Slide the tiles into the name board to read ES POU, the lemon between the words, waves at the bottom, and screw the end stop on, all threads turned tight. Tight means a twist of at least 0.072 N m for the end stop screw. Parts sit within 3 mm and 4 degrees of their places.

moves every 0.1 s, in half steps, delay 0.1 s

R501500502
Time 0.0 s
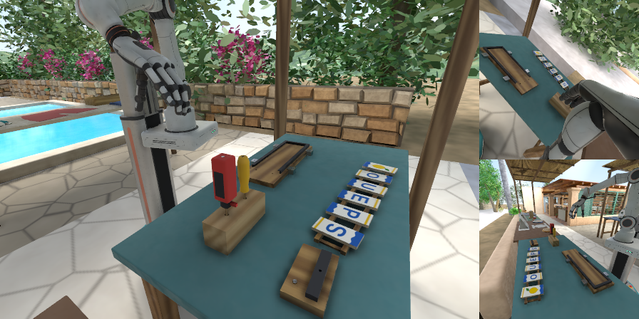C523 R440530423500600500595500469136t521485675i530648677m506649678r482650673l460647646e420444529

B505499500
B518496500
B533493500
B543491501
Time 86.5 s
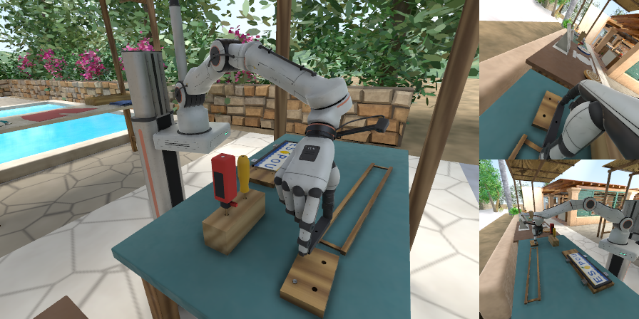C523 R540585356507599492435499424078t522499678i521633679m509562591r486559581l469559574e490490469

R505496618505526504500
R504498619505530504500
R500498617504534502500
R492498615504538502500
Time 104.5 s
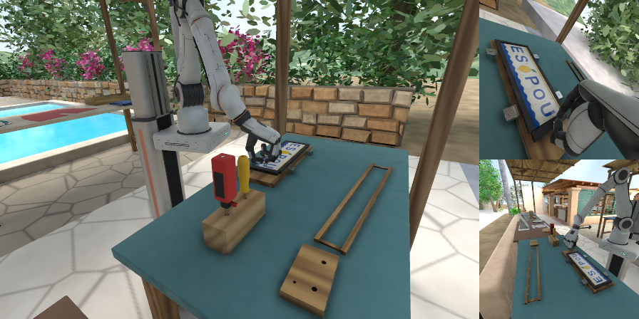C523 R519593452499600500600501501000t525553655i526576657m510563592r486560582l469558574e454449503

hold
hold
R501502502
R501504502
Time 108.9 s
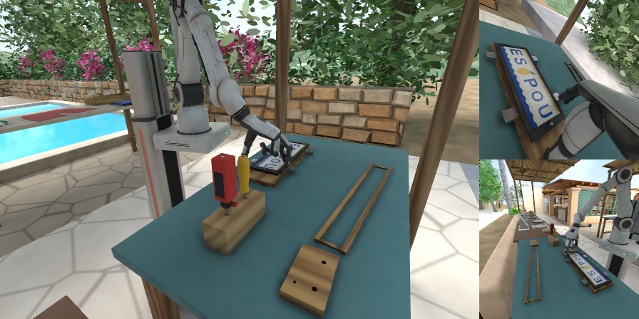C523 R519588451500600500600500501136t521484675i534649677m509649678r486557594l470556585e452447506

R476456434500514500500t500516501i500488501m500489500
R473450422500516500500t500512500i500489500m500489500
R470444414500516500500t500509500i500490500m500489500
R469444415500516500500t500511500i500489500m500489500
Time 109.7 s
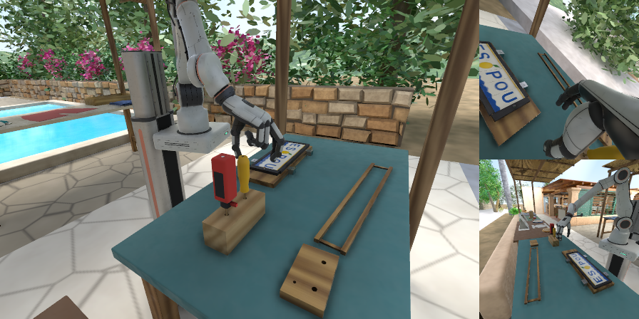C523 R507567418500600500598500478085t521516677i534621678m509622678r486557594l470556585e447448503

R470444417498516501500t500508500i500489500m500488500
R470444417498516501500t500499500i500499500m500499500l500500499
R470446417498518501500t500504499i500498499m500497499r500500497l500500497
R470444417498518501500t500501500i500496500m500497500r499500500l500500499
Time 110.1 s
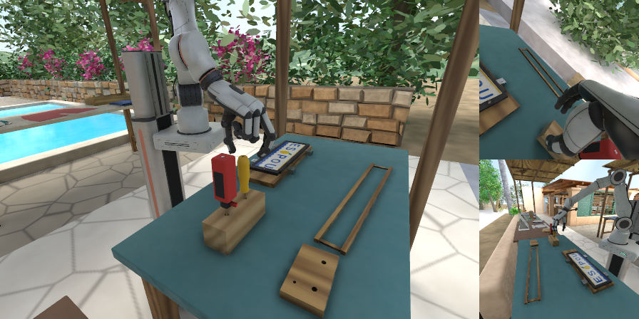C523 R501555400500600500594500466069t521522677i534612678m509612678r486557594l470556585e447449497

R471446419498516501500t500504500i500495500m500495500r500500501l500500501
R471446419498516501500t500502500i500498500m500499500r500500501l500500501
R471446419498518501500t500501500i500499500m500499500r500500501l500500501
R471448419498518501500
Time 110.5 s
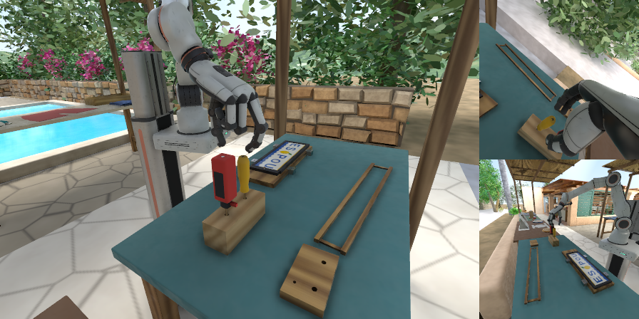C523 R494543381500600501589500454061t521526677i534608678m509608678r486557594l470556584e446453489

R475468433498514501500
R484490453497508499500
R493500478497504499500
hold
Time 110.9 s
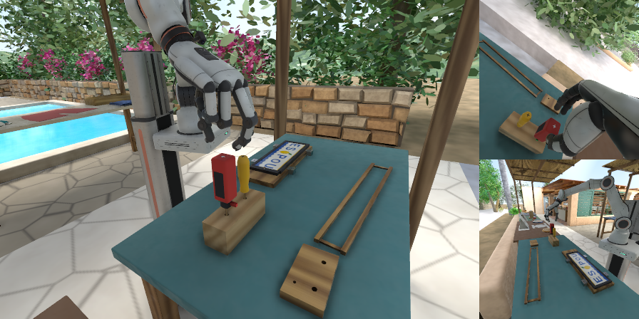C523 R490538368500600501584500446060t521526677i534607678m509607678r486557594l469556585e446457482

R501498504
hold
R499498503
hold
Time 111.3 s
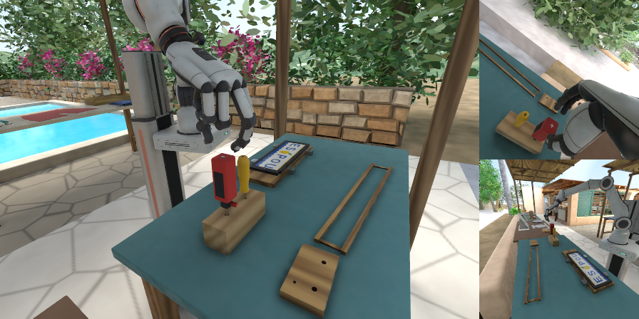C523 R489538368500600500584500446060t521526677i534607678m509607678r486557594l469556585e446456482

hold
R501496504
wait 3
R497520499t500502500i500498500m500498500
R495542496t500504500r500500499l501500499
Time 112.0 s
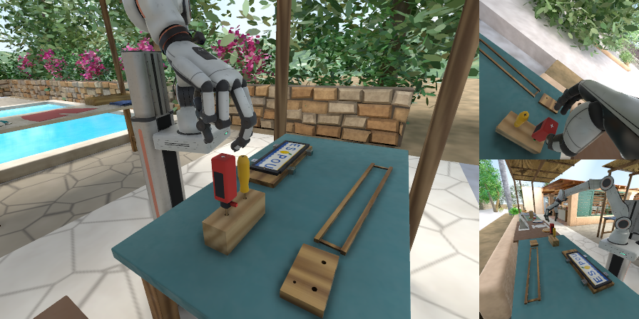C523 R490538368500600500584500446060t521526677i534607678m509607678r486557594l469556585e446457482

R496558498t500502500r500500499l501500500
R498560501r500501500
R499554503r500500501
R499540503
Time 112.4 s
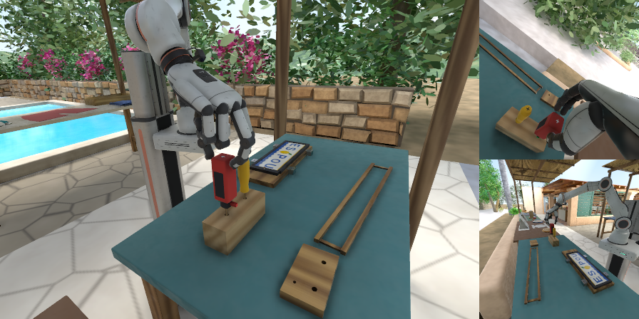C523 R489551367500600500584500446056t522528677i534605678m509605678r486557594l470556585e446459479

R499520503
hold
hold
hold
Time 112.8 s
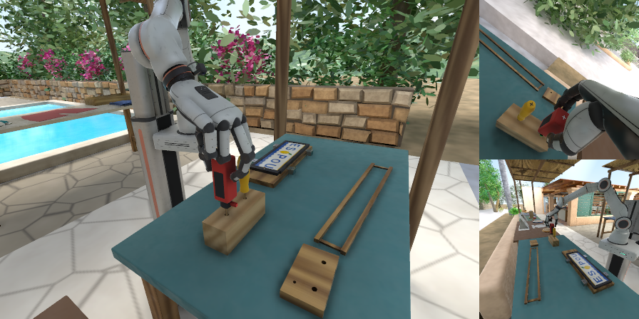C523 R489555367500600500584500446056t521528677i534605678m509605678r486557594l470556585e446459479

Rt500506500i500494500m500494500
Rt500511500i500488500m500489500
Rt500512500i500488500m500488500
Rt500502500i500499500m500498500
Rt500506498i499498499m500499499r500500498l500500499
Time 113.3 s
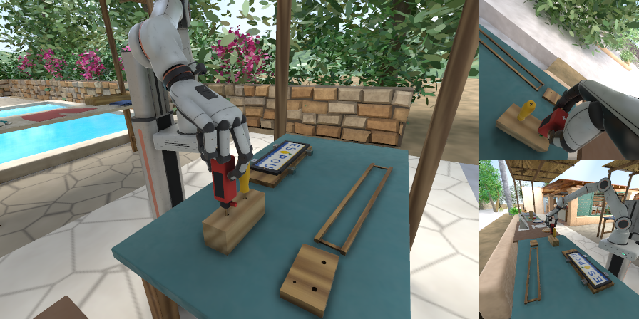C523 R489555367500600500584500446039t521535677i534595679m509596678r486557594l470556585e446459479

Rt501519494i499493497m500494496r500500496l500500496
Rt503529491i498486496m499487495r500500496l501500496
Rr500500496l501501496
R501486502t503528492i498484496m499485495r500500496l501501496
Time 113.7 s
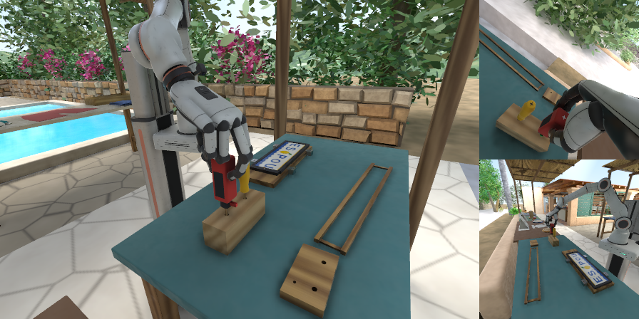C523 R489555367500600500584500446036t522539676i533596678m509596677r486557590l470556581e446459479

R499466503t502527492r500500496
R499438503r500501496l500501497
R499410503t502528492r500501496l500501497
R501392502
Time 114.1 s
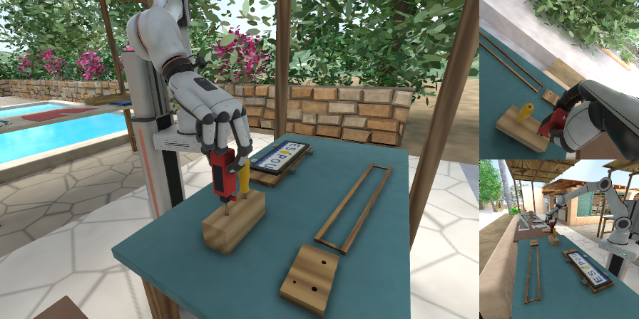C523 R489547367500600500584500446036t522538676i533595678m508595677r486557586l470557577e446457481

R501388504r500501496l500501497
R502388506
R503390512502498499500
R507396522503494498500r499502498l500501498
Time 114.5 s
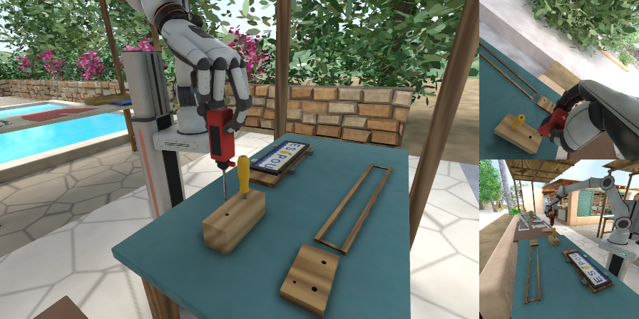C523 R489523368500600500584500446036t521538676i533595678m508595677r486558581l469558574e445455484

R513398535502492496500
R522414555506490494500
R530436576509484492500r500502499
R536466589509482492500
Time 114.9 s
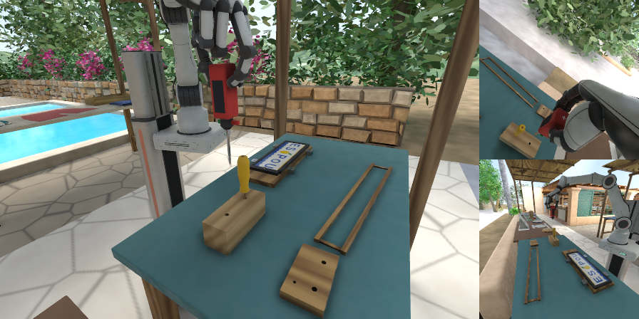C523 R493504377504600502588498452036t521538676i533595678m508595677r486560580l469559572e445453490

R538494595507486493500
R538512599506490494500
R536524599505494497500
R532532596
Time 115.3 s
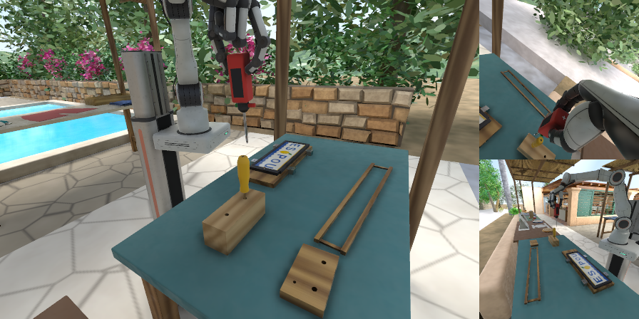C523 R502504397508599506592495460036t521538676i533595678m508595677r486561579l469559572e444447505

R532538596501502502500
R531542595499506503500
R531546595498506504500
R528548591498508504500
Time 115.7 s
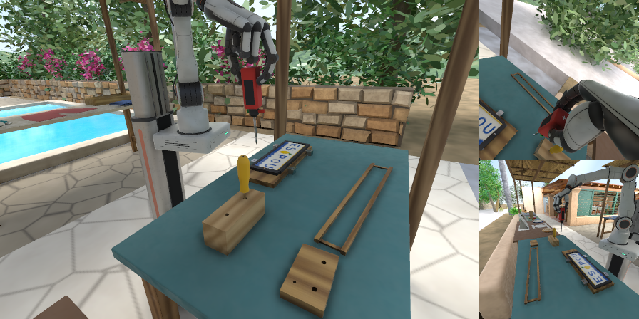C523 R509513417507600506591497458036t521538676i533595678m508595677r486561579l469559572e441444523

R528550591496510505500
R526550588496510505500
R526552588496508505500
R527556585496508505500
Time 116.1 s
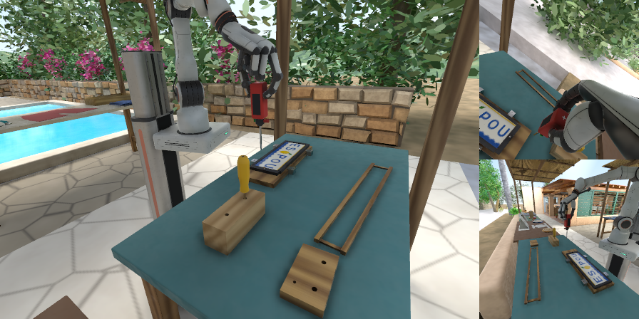C523 R515525436503600503587499451036t521538676i533595678m508595677r486561579l469559572e434444538

R525562582498508504500
R520564563497506502500
R511562538498504501500
R504546517
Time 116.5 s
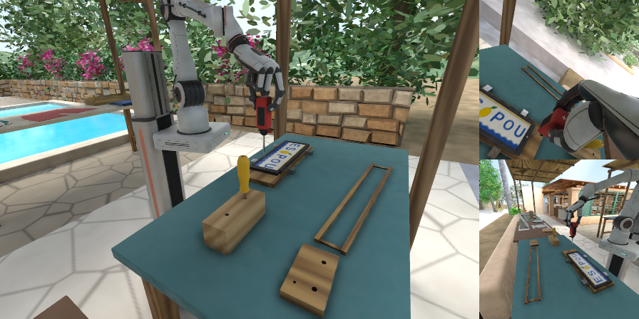C523 R520539451500600499585500447036t521538676i533595678m508595677r486561579l469559572e428446543

R501520504
hold
hold
hold
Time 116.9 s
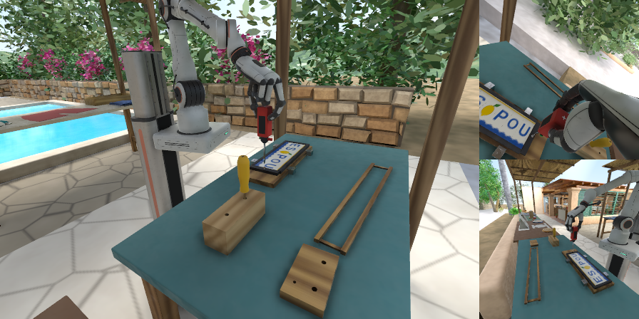C523 R520544453500600500584500446036t521538676i533595678m508595677r486561579l469559572e428445542

hold
hold
R501498497
hold
hold
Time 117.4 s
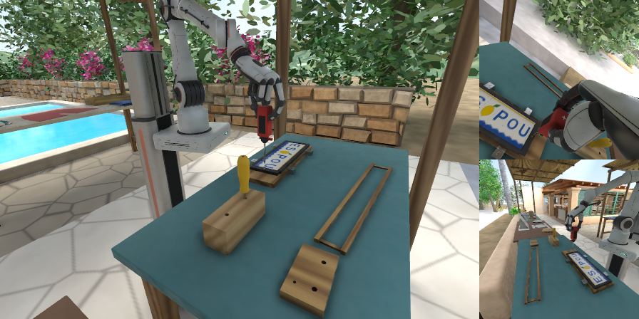C523 R520544452500600500584500446036t521538676i533595678m508595677r486561579l469559572e429445542

hold
R496504501
R493510500499500498500
R494512499
R499508498
